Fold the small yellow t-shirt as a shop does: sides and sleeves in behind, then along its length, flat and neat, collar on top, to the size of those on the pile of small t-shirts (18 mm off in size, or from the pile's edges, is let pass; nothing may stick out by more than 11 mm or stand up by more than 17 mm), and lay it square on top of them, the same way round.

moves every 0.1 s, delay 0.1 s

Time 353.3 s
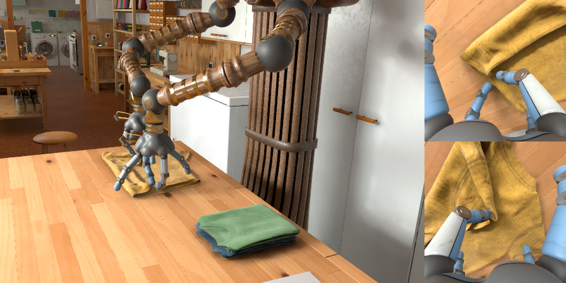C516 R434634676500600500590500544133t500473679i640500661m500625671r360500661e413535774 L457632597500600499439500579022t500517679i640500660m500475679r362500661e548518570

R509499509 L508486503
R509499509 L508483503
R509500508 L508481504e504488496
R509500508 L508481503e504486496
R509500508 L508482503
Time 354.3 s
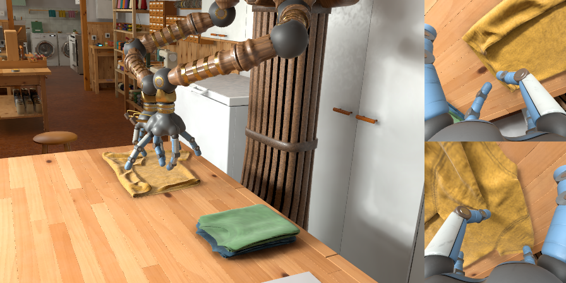C516 R443634684500600500590500544133t500473679i640500661m500625671r360500661e413537780 L466615601500600499439500579022t500517679i640500660m500475679r362500661e557507566

R507498506 L511485506
R505495506 L509487506
R505492505 L508489505
R504491504 L507491504
R503492503 L506493504
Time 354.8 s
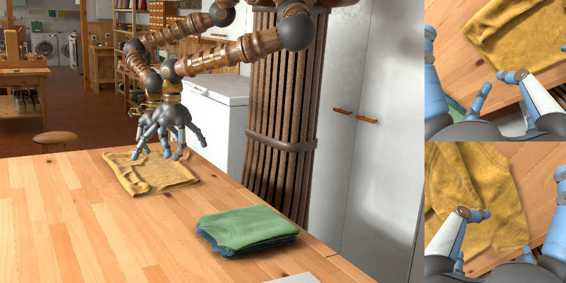C516 R446631686500600500590500544133t500473679i640500661m500625671r360500661e413536782 L471608603500600499439500579022t500517679i640500660m500475679r362500661e561503564

R502494502 L504495503
R502496501 L502497502
L501498502
hold
R500500501
hold
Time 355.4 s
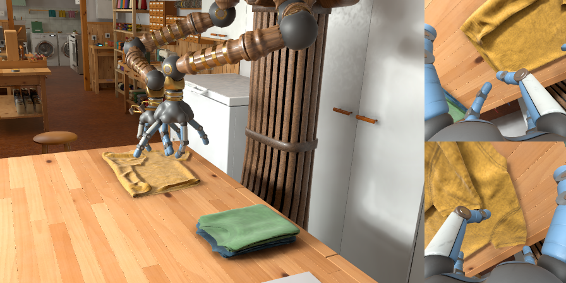C516 R446629687500600500590500544133t500473679i640500661m500625671r360500661e413535782 L472607604500600500439500579022t500517679i640500660m500475679r362500661e562502564

hold
hold
R500500501
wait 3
Rt500498500m500486506
hold
Rt500498500m500486506
Rm500486505
Rm500485505
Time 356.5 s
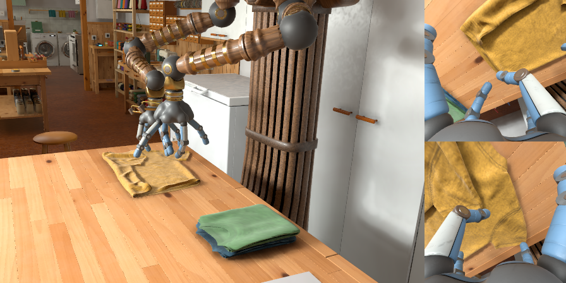C516 R446629687500600500590500544119t500470679i640500661m500609677r360500661e413535782 L472607604500600500439500579022t500517679i640500660m500475679r362500661e562502564

Rm500485504
Rm500485503
Rm500485503
Rm500485502
Rm500485502
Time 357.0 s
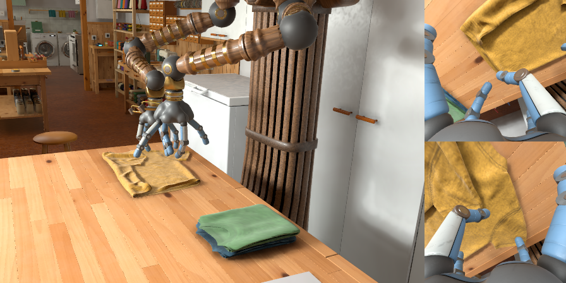C516 R446629687500600500590500544098t500470679i640500661m500588683r360500661e413535782 L472607604500600500439500579022t500517679i640500660m500475679r362500661e562502564

Rm500485501
Rm500485500
Rm500485500 Lt500509500m500495500
Rm500485499
Rm500485498 Lt500509500
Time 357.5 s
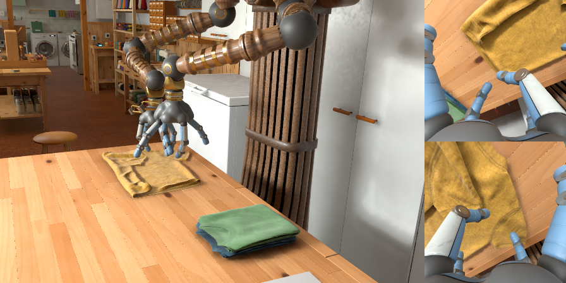C516 R446629687500600500590500544074t500470679i640500661m500563684r360500661e413535782 L472607604500600500439500579031t500523679i640500660m500472679r362500661e562502564

Rm500486498 Lt500507500
Rm500488499
Rm500490499
Rm500490499
Rm500490499
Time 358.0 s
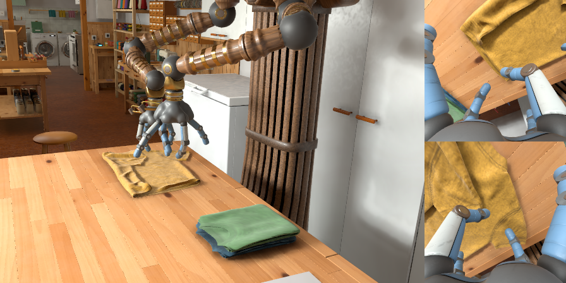C516 R446629687500600500590500544057t500470679i640500661m500547682r360500661e413535782 L472607604500600500439500579040t500530679i640500660m500470679r362500661e562502564

Rm500490499
Rm500490498
Rm500491498
hold
hold
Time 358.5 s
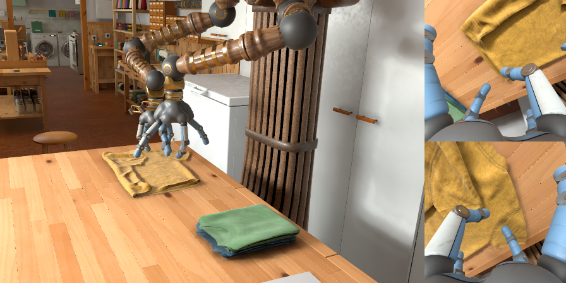C516 R446629687500600500590500544042t500470679i640500661m500532679r360500661e413535782 L472607604500600500439500579040t500530679i640500660m500470679r362500661e562502564

L501499501500501500500
R501499501 L502499501500502500500
R503497501 L504499502500504500500
R504496502 L505500502500506500500
R505495503e499496499 L506500502500509500500e500496499
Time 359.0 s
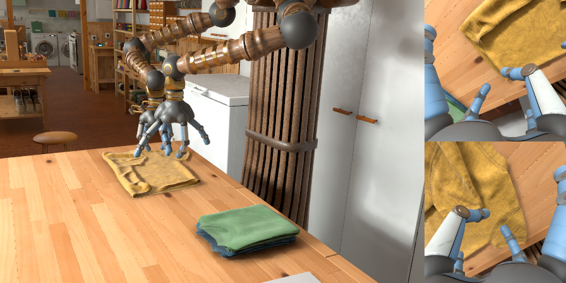C516 R447629687500600500590500544041t500470679i640500661m500530679r360500661e413535782 L473607604500600500443500582040t500530679i640500660m500470679r362500661e563502564

R506494503e499497499 L507500502500511500500
R508493503e499498499 L508500502500513500500
R510493503e499499500 L509500502500515500500
R510492503e499498500 L510500503500517500500
R511492504e499499500 L511501503500518500500
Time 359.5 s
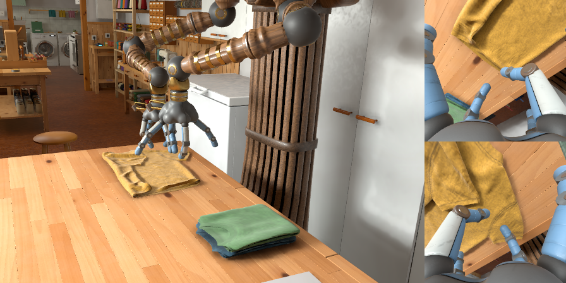C516 R451625688500600500590500544041t500470679i640500661m500530679r360500661e412534782 L477607605500600500468500595040t500530679i640500660m500470679r362500661e565498563

R512493504e500501498 L511501503500519500500
R512494504e500501499 L511501503500519500500
R511494504e500500499 L510501503500519500500
R511495504499501499500e500499499 L510502503500519500500
R512497503e500501499 L510503504500519500500
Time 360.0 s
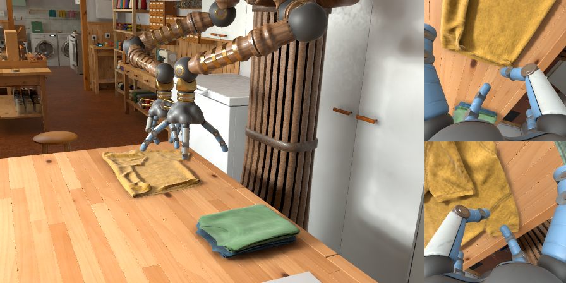C516 R457622690500600500590500544041t500470679i640500661m500530679r360500661e412533782 L482608606500600500501500600040t500530679i640500660m500470679r362500661e568496563

R512498504500500500500e501503497 L510502504500519500500
R512498504 L509502503500518500500
R512499504 L509502503500518499500
R512500504 L509503504500518499500
R512500504 L508504504500517500500e499497500
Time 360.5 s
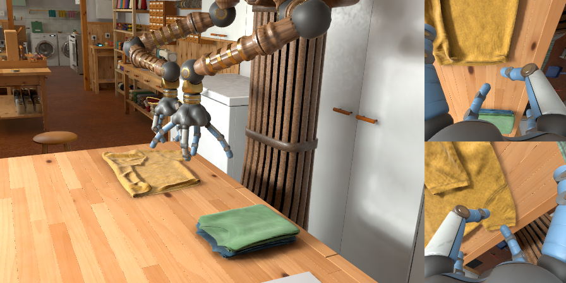C516 R463621691500600500590500544041t500470679i640500661m500530679r360500661e413535781 L487610607500600500536500593040t500530679i640500660m500470679r362500661e570493563

R512501504 L508505503500516500500e499497500
R512502504 L508505503500516500500e499497500
R512502503 L508506504500517500500e499497500
R513502503 L508506504500517500500
R513503504 L508507504500517500500
